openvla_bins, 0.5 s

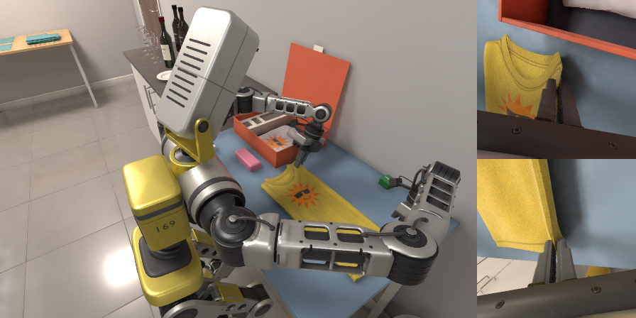R 427 220 719, -29 85 43, 81 -2 59, 5. L 226 19 981, -29 85 44, 81 -3 59, 5. Base. Camera 687, -4 -78 -63

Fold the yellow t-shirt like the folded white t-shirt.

133 133 137 131 130 125 16 134 133 136 129 130 125 15 128 128 128
